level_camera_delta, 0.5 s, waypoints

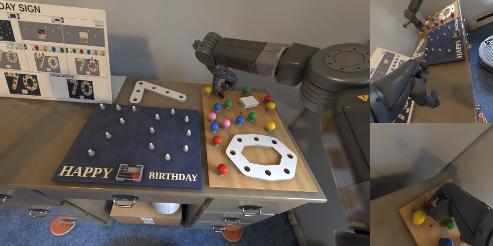R 176 388 526, 0 100 0, 89 0 46, 6, tips 15 32 125, 15 63 125, 6 43 74, -10 40 66, -21 39 60. L -429 257 220, 0 100 0, -88 0 -48, 31, tips 16 -15 107, 16 -79 107, 6 -44 74, -10 -40 66, -22 -39 59. Base. Head -15 33. Camera 411, 6 75 66, 100 -8 0

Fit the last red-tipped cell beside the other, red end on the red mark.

R500504500500500500494t500511498i501490498m500500499r500500498l500500499 L500500499500500500501t500500500i500500500m500500500r500500500l500500500 B500500500 E500500
